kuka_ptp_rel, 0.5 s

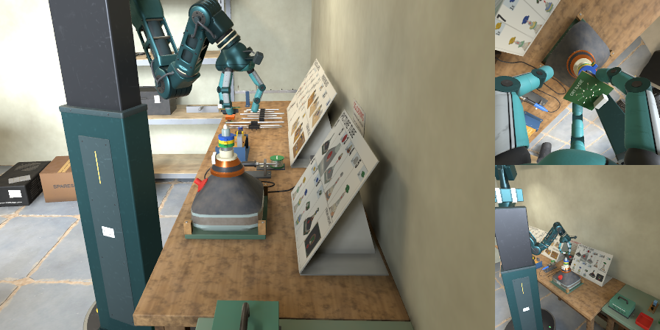R joints 114 25 119 30 -112 136, -64 -401 1066, -16 -7 -98, -58 81 4, 66, tips 0 -48 152, 34 19 153, -33 19 153. Torso joints 766. Base. Camera -1046 -921 1332, 83 42 -36, 44 -90 -3

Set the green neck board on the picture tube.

PTP_REL {A1 3.93, A2 2.01, A3 -5.87, A4 1.94, A5 2.67, A6 8.34}
GRIP(52.0)
